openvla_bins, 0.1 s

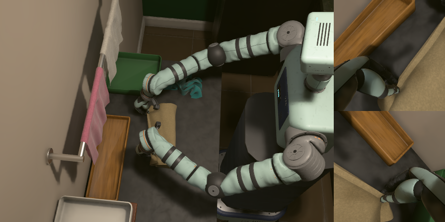R -89 4 1624, 32 50 81, -95 12 30, 0, tips 12 35 106, 19 45 106, 4 46 105. L -66 175 1535, 45 39 80, 89 -17 -42, 1, tips 12 -31 105, 18 -44 106, 3 -44 105. Base. Camera 1471, 2 -46 -89

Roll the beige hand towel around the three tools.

128 129 129 128 128 128 0 128 128 128 128 128 128 128 128 128 128 128 129 128 128 128 0 128 128 128 128 128 128 128 128 128 128 128 128
